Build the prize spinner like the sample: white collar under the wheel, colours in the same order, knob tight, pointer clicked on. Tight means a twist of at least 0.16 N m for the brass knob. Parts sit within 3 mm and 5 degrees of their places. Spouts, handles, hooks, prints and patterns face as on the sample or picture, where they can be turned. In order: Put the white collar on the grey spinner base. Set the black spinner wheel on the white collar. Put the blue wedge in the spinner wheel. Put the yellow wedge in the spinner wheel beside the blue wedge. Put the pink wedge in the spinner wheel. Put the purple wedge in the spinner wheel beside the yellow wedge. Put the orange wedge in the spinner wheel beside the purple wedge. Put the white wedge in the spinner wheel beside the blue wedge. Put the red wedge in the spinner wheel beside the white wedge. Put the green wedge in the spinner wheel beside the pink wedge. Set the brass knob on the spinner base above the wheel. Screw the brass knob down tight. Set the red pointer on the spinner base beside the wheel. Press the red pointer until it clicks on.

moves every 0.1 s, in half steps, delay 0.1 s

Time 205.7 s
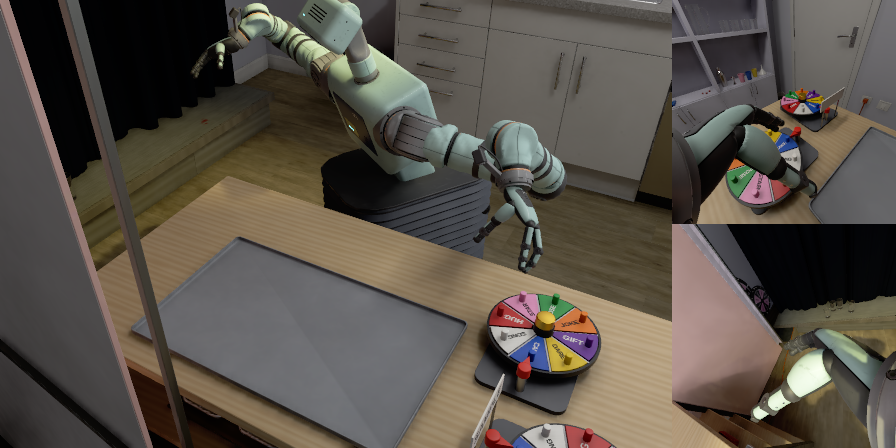C537 R410669658473542413416534543081t513490603i518589604m503590605e457678750 L569674459450577461436498577081t513511603i518412605m503411605e613687539

hold
hold
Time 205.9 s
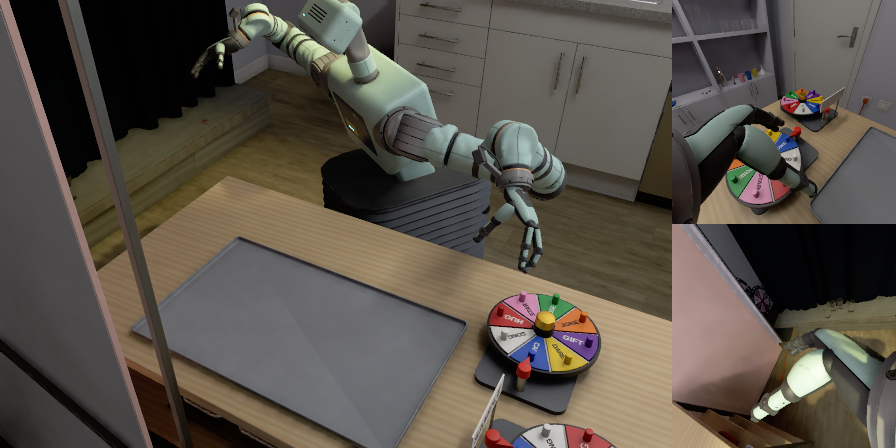C537 R410669658473542413416534543081t513490603i518589604m503590605e457678750 L569674459450577461436498577081t513511603i518412605m503411605e613687539

done
